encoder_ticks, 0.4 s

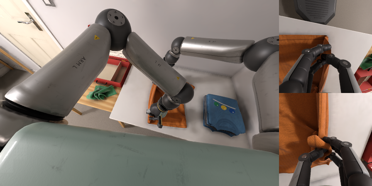R joints 93 22 -111 83 -57 11 67, 586 -60 62, 1 24 -97, 7 97 24, 0, tips 0 -2 141, 23 1 143, 0 16 148, -23 -1 142. L joints 101 -16 -115 106 -73 9 117, 319 -45 60, 0 24 -97, 4 97 24, 0, tips 0 -1 141, 23 6 141, 0 -15 149, -23 4 142. Torso joints 739. Base. Camera 123 7 649, 50 6 -86, 12 -99 0
3103,2298,780,2988,1396,2174,2809,0,0,-2,141,23,1,143,0,16,148,-23,-1,142,3192,1871,737,3259,1220,2148,3378,0,0,-1,141,23,6,141,0,-15,149,-23,4,142,739,0,0,2048

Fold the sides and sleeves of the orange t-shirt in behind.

3071,2372,784,3008,1459,2187,2752,0,0,10,133,23,-1,142,0,-3,141,-23,-3,142,3144,1789,729,3141,1149,2175,3344,0,0,-13,134,23,6,141,0,7,140,-23,5,141,738,0,0,2048
